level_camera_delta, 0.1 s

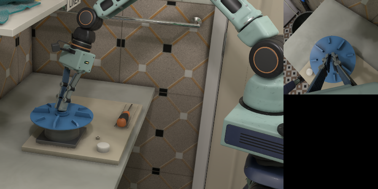R -211 615 1370, -27 93 -26, -71 0 71, 8. Base. Camera 752, 3 38 92, 100 -7 0

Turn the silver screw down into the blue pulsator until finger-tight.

R500501500500504500492 B500500500
